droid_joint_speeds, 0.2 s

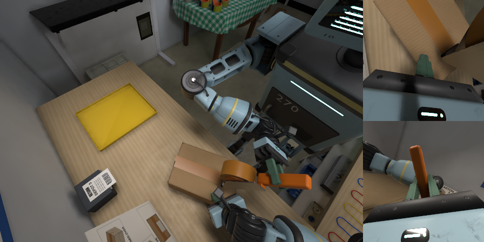R joints 97 17 -106 129 -40 -75 66, 402 101 318, 70 65 28, 42 -70 57, 22. L joints 91 24 -78 79 -81 72 -55, 523 24 120, -13 -52 -85, -97 25 0, 0. Torso joints 466. Base. Camera 668 8 782, -32 -41 -85, -80 60 0

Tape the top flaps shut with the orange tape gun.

[-0.03, -0.62, -0.12, -0.23, 0.16, -0.28, -0.56, 1.00, 0.00, 0.00, 0.00, 0.00, 0.00, 0.00, 0.00, 1.00, 0.000, 0.000, 0.000, 0.00]
